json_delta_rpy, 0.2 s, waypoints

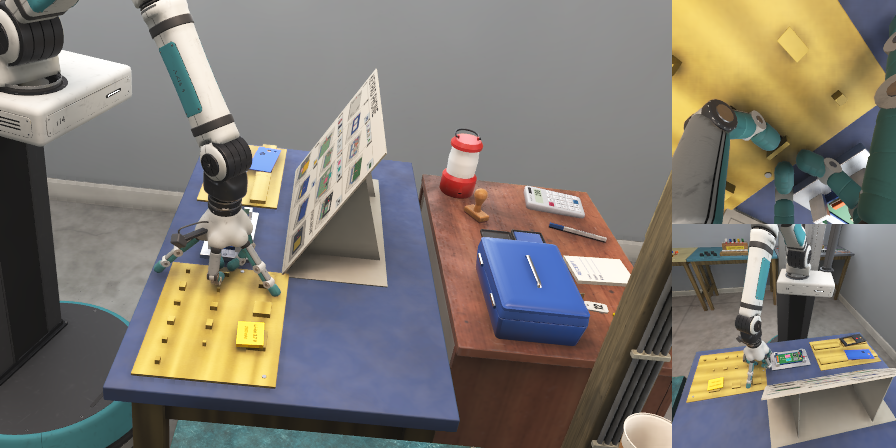R 564 -127 0, -1 5 -100, -15 99 5, 23, tips 0 -20 132, 112 -37 129, 11 16 132, -11 16 132, -111 -36 131. Base. Camera 1024 -1135 786, -21 84 -51, 94 31 12

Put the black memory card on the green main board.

{"arm": {"position": {"x": -8.9, "y": -2.9, "z": -0.4}, "rotation": {"roll": 0.1, "pitch": 0.0, "yaw": 0.0}, "thumb": {"thumb_x": 0.0, "thumb_y": -0.7, "thumb_z": 0.8}, "index": {"index_x": -0.4, "index_y": -0.3, "index_z": 0.3}, "middle": {"middle_x": -0.4, "middle_y": -0.4, "middle_z": -0.1}, "ring": {"ring_x": 0.4, "ring_y": -0.4, "ring_z": 0.0}, "little": {"little_x": -2.3, "little_y": -0.8, "little_z": -2.2}}, "base": {"forward": 0.0, "left": -0.2, "turn_left": 0.0}}
